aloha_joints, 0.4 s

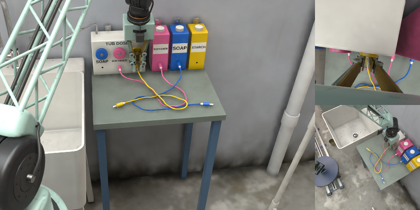R joints -37 57 83 6 33 -29, 777 588 57, 7 12 -99, 87 -49 0, 13. Torso joints 204. Base. Camera -36 -528 926, 51 60 -62, 78 -62 4
[-0.647, 1.001, 1.446, 0.106, 0.569, -0.499, 0.08, 0.204, 0.000, 0.000, 0.000]

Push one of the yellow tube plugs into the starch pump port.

[-0.646, 1.000, 1.447, 0.105, 0.569, -0.499, 0.18, 0.204, 0.000, 0.000, 0.000]
